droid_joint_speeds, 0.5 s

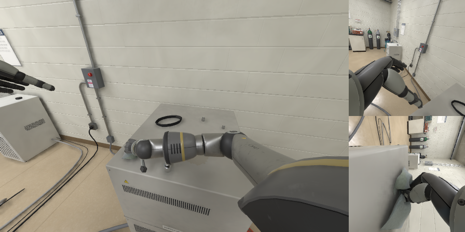R joints 60 38 -81 98 11 -53 14, 630 -122 18, 59 -42 -69, 61 79 4, 0, tips 22 48 99, 13 54 107, 4 35 101, -11 46 105, -25 46 94. L joints 74 32 -37 123 38 -102 107, 538 84 402, 51 -61 -61, -81 -59 -9, 81, tips 13 10 103, 18 -89 104, 3 -89 105, -11 -90 102, -24 -88 86. Torso joints 403. Camera 118 -46 479, 76 -44 -48, -50 -86 0

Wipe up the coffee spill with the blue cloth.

[0.03, 0.01, 0.01, 0.04, 0.04, -0.04, -0.02, 0.00, -0.002, -0.095, -0.004, 0.004, 0.082, -0.011, -0.004, 0.088, -0.015, 0.004, 0.055, -0.010, 0.010, 0.054, -0.015, 0.00, 0.00, 0.00, 0.00, 0.00, 0.00, 0.00, 0.00, 0.000, 0.000, 0.000, 0.000, 0.000, 0.000, 0.000, 0.000, 0.000, 0.000, 0.000, 0.000, 0.000, 0.000, 0.000, 0.000]
